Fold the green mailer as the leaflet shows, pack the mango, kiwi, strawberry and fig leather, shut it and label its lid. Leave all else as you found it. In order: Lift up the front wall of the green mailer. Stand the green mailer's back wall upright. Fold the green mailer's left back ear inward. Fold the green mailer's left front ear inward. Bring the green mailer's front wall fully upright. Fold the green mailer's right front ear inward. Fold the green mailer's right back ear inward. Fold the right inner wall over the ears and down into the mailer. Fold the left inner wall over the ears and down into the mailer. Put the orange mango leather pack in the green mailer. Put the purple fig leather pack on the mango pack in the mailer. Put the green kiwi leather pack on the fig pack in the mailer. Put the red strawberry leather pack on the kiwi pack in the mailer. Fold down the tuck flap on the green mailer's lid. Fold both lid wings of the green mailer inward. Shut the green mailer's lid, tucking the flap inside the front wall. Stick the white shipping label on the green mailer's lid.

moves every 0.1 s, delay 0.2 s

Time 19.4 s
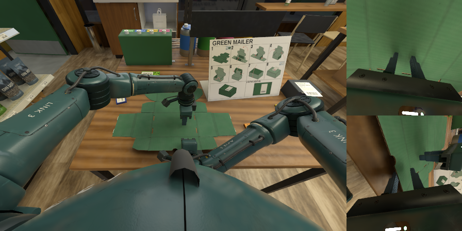C550 R517623317499569572499428569033e583564308 L517630354500600501498499600033e453553319 E503550

R500496507
R501501502500500501488
R501503500
R501503500
hold
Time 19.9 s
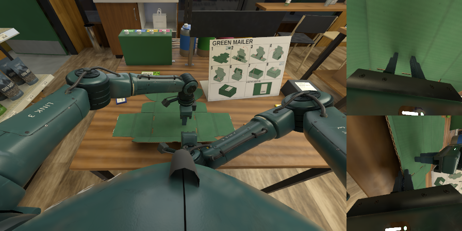C550 R517620321499570571499428570003e585561309 L517630354500600501498499600033e453553319 E503550

hold
R500502501500500500500
hold
hold
L496502497
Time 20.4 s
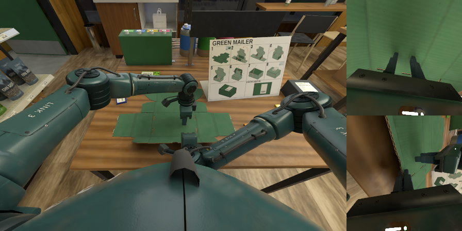C550 R517621321499569572499428569003e585561309 L517630354500600501498499600033e453553319 E503550

L491490498e489489503
L482479500499496497500
L475473501499493494506
R500501500 L465475501498490492500
R500500500498500500500 L459478500498489491506
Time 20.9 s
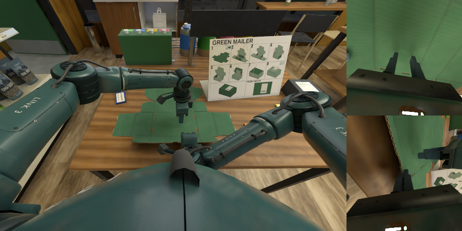C550 R517621320499569573499427569003e584561308 L512625353502600500496500600033e447549320 E503550

R500499503491500500500 L455480500497488491500
R500497505484500500500 L455481501497488491500e445493482
R500495506481500500500 L457482502496488490500e451495480
R500494506481500500500 L460484502495488490500e456497478
R499492506481500500500 L463487503494487489500e464500479
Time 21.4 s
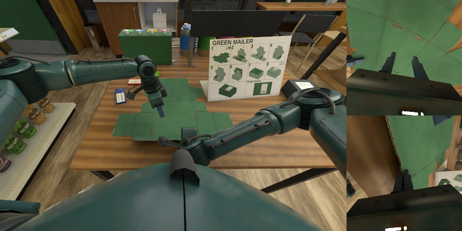C550 R517620322499577564498436577003e587558308 L491613353518598499476506597044e418545314 E503550

R500489507480500500500 L467487505494486489505
R500486507481500500500 L468488505493487489500
R500484505482500500500 L469489505493487489500
R499478501485501500500 L469489506492487489500
R500473496489500500500 L469488506491487489504
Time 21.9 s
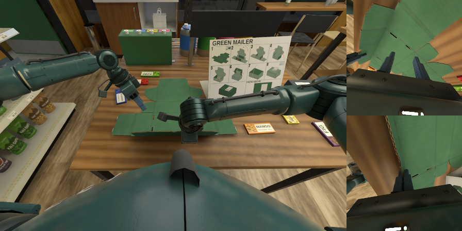C550 R517614326499595531498469595003e591550309 L469605355541591496455525586049e399545302 E503550

R500470493491500500500 L470489506491488489500
R500470493492500500500 L473490506491489489500
R500470494491500500500 L478494506490489490500
R500470494491500500500 L484498507489489490500
R500471494491500500500 L493505508489489489500
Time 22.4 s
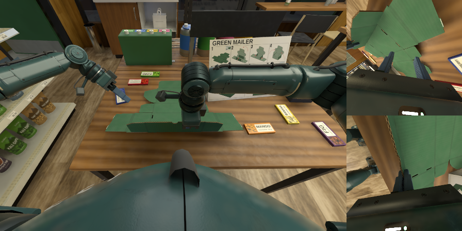C550 R517598324500599512498488599003e591543309 L453599358560579494444548568053e390547293 E503550

R500472494492500500500 L502511509489489489500
R500483496 L508516508488490490500
L512518508487491490495
R500501500499500500500 L513519509487491490500
R500501500 L513519509487491490500
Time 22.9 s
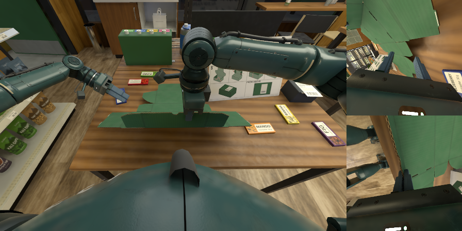C550 R517585321500600501498499600003e591537310 L452604362576564492445571543053e392553294 E503550

L512518509487492490500
L512518509487493489496
L512518509486493489500
L511517509487494491500
L507511506492497495500
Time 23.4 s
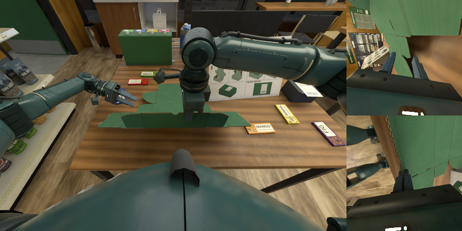C550 R517586321500600501498499600003e591537310 L459614367589545490457589515044e403563301 E503550

hold
R500500500499500500500
hold
L502501500
R500500499 L511502500
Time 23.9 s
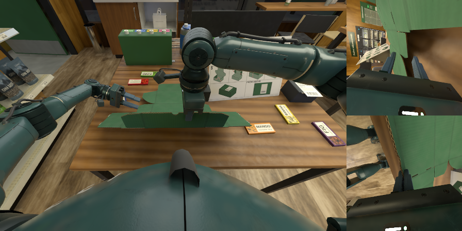C550 R517586321500600500498500600003e591537310 L461618369592538490462593505044e413569305 E503550

L522504499
L527505499500499500500
L527505500500499500494
L520503500
L513501500500500500484
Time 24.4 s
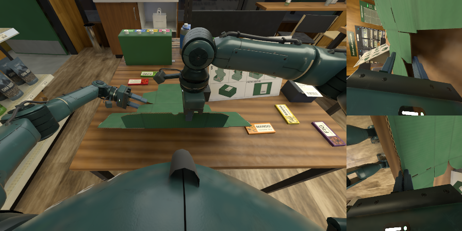C550 R517586321500600500498500600003e590537310 L471619369592538491462592504044e414570304 E503550

L506498500
L503496500500500500489
L501495501
L500495501500500500490
L500493501
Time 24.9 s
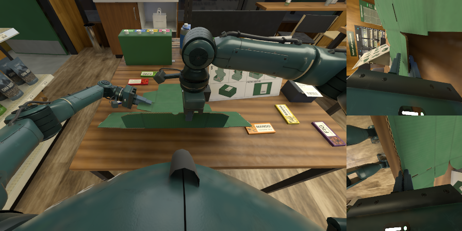C550 R517586321500600500498500600003e591537310 L476619369592538491462592504019e415571305 E503550

L500492500500500500489
L500491501
L500492500
L499495499
hold
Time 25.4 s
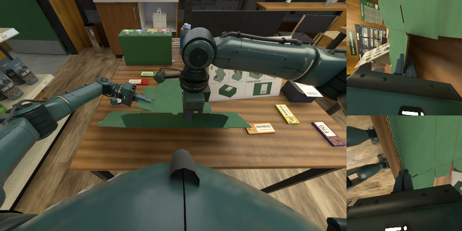C550 R516586321499600500499500600003e591537310 L476615370592538492462593503004e413569304 E503550

hold
hold
R502516498504499499500e502502500 L498509499507504501500
R502531495509499499500 L498517500514505502500
R503536495511499498500 L498517499517505502500
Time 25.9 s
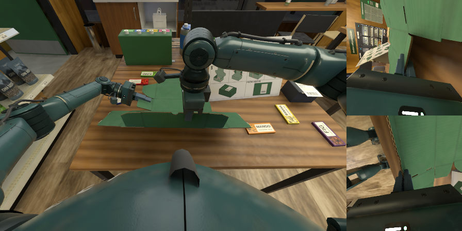C550 R516586321499600501499499600003e591537310 L476614370592538493462593503003e412569304 E503550

R502534495511499498500 L498513499518505502500
R502531495511499497500 L498509498519505502500
R503529496510499497500 L498505497520504502500
R503528496510499497500 L498502496520504502500
R502527496511500497500 L498502496519505502500
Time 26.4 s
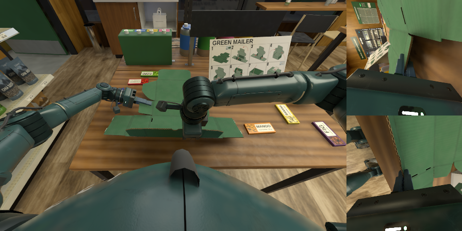C550 R516604318498598522499478598003e593544309 L476620371591540504461586531003e410572301 E503550

R502527495511500497500 L498501495519505501500e491502493
R502525496511499497500 L498501494519505500500
R503517496510500497500 L498499493519507499500
R502508496509500498500 L498498492519509498500e501511492
R502506496508500498500 L497498492519509498500e502512493
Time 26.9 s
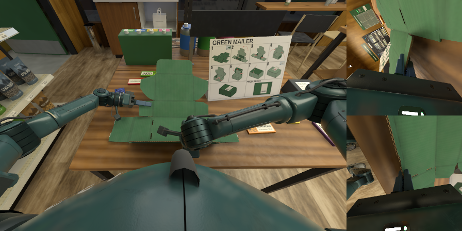C550 R517617316498591541499459591003e591552308 L476619369592535515463572559003e403575294 E503550

R502506497508500498500 L497499493518508498500
R502506497508500498500e491505502 L498499493518508500500
R503506497507500499500e492504501 L498499492519508501500
R503505498504500499500 L498500491519508502500
R502504499 L498501492519507502500
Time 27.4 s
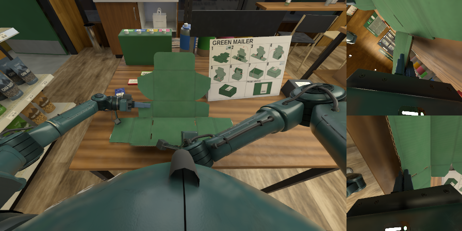C550 R517619314498582557499443582003e586556309 L476617366596523514476551582003e404581290 E503550

L498500492519506502500
L498500492519506502500
L498501492519506502500
L498502493519506503500
L498503493519505504500
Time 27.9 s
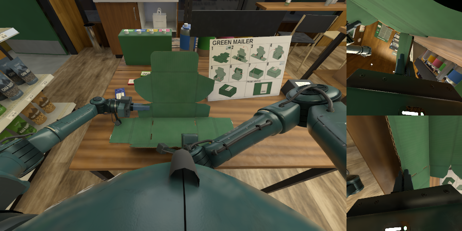C550 R517619313498580560499440580003e585557309 L476616361598516511485525596002e404584286 E503550

L498503493519505504500
L498504493519505504500
L498504493519505504500
L498504494519505505500
L498504494519505505500e495497499
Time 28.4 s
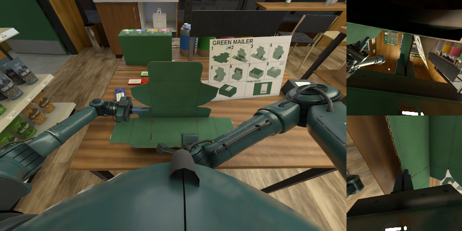C550 R517619314498580560499440580003e585557310 L476615356599513505496489599002e404586284 E503550

L498506495519505506500e495496499
L498506495518505507500e495496499
L498506496518505507500e495496499
L498507496518505507500
L498507496518505507500
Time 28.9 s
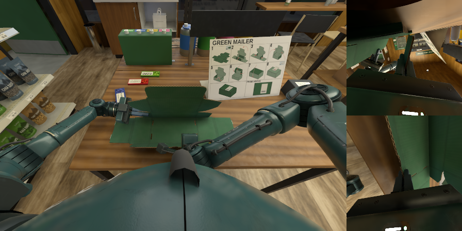C550 R517619314498580560499440580003e585557309 L476616352599516499507461592002e403586283 E503550

L498506496518505507500
L498506497517505508500
L498507498516505510500
L498507498516505511500
L499507498516504511500
